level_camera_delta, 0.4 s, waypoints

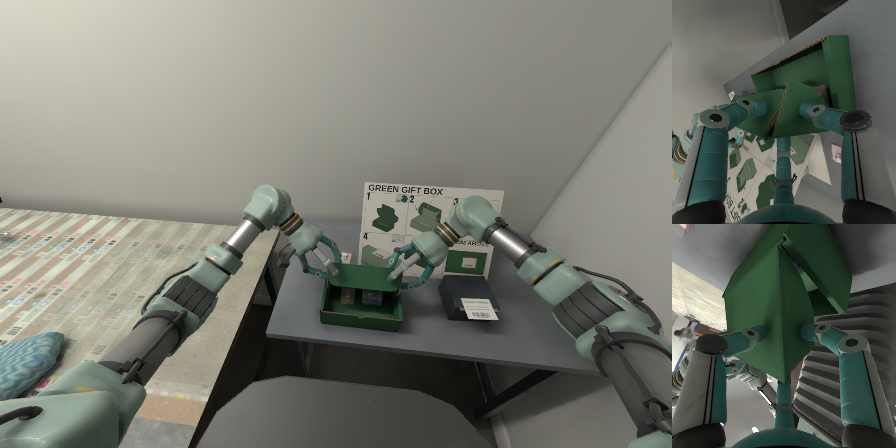R 156 529 390, -70 67 -26, 26 -9 -96, 45, tips 0 -30 146, 27 15 147, -26 16 147. L -9 528 411, 63 71 -31, -77 63 -12, 40, tips 0 29 146, 27 -13 146, -22 -13 145. Base. Head 6 41. Camera 680, 0 66 75, 100 0 0

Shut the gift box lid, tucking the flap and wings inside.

R495522476531496482483t500507498i490495496m511492496 L498519475538502510484t500496499i494502499m503503498 B500500500
